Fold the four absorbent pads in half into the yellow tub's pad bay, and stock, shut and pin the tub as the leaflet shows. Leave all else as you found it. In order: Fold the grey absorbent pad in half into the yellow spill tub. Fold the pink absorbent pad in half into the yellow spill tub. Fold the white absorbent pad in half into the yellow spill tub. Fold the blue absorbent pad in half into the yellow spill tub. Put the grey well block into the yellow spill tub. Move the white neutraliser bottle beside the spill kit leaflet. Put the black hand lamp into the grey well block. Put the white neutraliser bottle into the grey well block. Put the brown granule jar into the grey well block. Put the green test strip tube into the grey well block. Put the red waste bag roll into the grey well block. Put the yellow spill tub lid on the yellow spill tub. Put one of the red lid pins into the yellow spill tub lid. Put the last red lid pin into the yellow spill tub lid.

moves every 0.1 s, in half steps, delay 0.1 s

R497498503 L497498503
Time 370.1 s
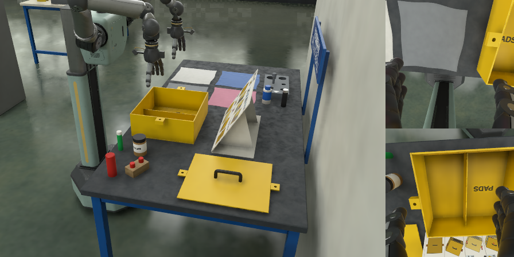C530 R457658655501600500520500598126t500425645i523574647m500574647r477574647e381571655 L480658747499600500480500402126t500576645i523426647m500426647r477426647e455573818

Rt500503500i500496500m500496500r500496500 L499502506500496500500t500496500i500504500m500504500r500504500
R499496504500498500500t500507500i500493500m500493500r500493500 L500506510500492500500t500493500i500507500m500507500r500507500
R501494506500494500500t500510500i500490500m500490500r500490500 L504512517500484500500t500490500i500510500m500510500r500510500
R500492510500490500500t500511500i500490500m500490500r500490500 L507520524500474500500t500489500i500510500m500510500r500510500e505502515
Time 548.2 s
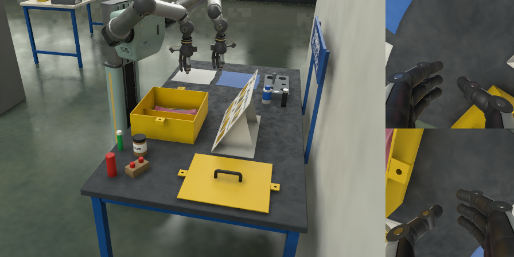C530 R495680744500600500470500595020t500480645i523518647m500518647r477518647e444583690 L541680758500600499530500405020t500520645i523482647m500482646r477482647e530585826

B486504583
B486505581
B486505581
B487504579
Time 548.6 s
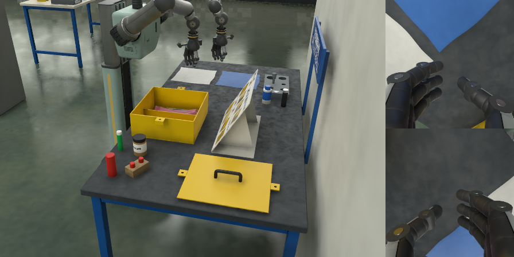C530 R503679771500600500447500585020t500480645i523518647m500518647r477518647e467583707 L543680796500600499553499415020t500520645i523482647m500482646r477482647e516585859

B487504578
B487504574
B488504569
B489504564
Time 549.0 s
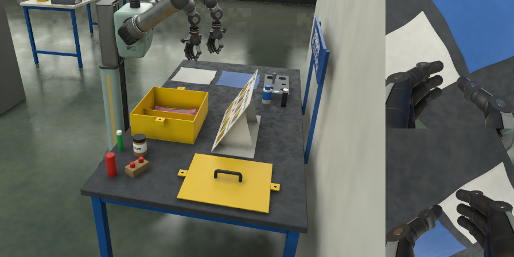C530 R504680797500600500429500571020t500480645i523518647m500518647r477518647e483583726 L537680830500600499571499429020t500520645i523482647m500482646r477482647e496585886

B490504558
B491503552
B493502545
B494502539
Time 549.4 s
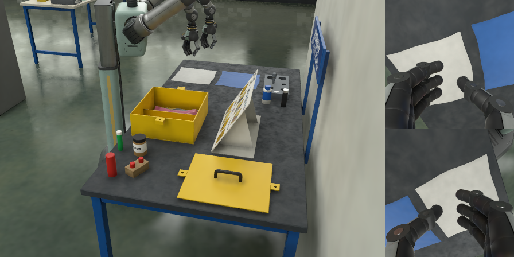C530 R500679816500600500418500558020t500480645i523518647m500518647r477518647e493583744 L527680855500600499582499442020t500520645i523482647m500482646r477482647e477585903

B495502530
B496502523
B497501515
B499500507
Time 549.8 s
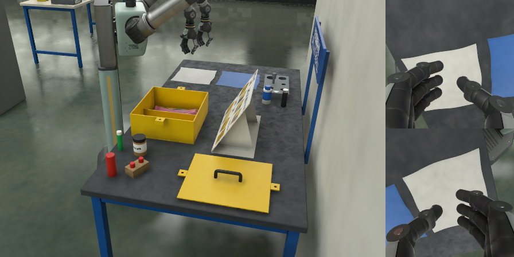C530 R497679825500600500414500550020t500480645i523518647m500518647r477518647e497583754 L521680866500600499586499450020t500520645i523482647m500482646r477482647e465585911

hold
hold
hold
hold
